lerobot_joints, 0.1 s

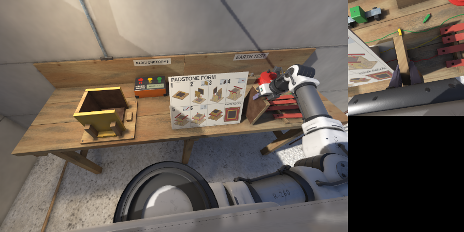R joints 92 88 -84 72 -86 73 -19, 680 -517 164, 40 -1 -92, -2 -100 1, 18. Torso joints 665. Base. Camera 244 -9 648, 60 -7 -80, -11 -99 0
{"j1.pos": 91.8, "j2.pos": 88.3, "j3.pos": -84.1, "j4.pos": 72.5, "j5.pos": -86.0, "j6.pos": 72.6, "j7.pos": -19.4, "grip.pos": 16, "t1.pos": 665.2, "forward.pos": 0.0, "left.pos": 0.0, "turn_left.pos": 0.0}

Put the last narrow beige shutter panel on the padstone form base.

{"j1.pos": 91.4, "j2.pos": 92.3, "j3.pos": -81.4, "j4.pos": 71.7, "j5.pos": -83.3, "j6.pos": 76.2, "j7.pos": -19.0, "grip.pos": 0, "t1.pos": 665.5, "forward.pos": 0.0, "left.pos": 0.0, "turn_left.pos": 0.0}
